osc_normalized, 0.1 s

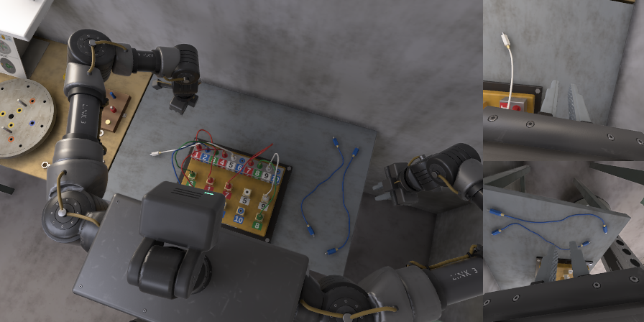R 412 -380 197, -13 28 -95, -91 -42 0, 21. L 524 304 151, 3 24 -97, 99 -10 1, 17. Base. Camera 83 -101 1238, 27 13 -95, 31 -95 -4

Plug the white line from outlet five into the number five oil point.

[0.000, 0.000, 0.000, 0.000, 0.000, 0.000, 0.62, -0.015, 0.053, -0.003, 0.051, 0.002, 0.098, 0.69, 0.000, 0.000, 0.000]
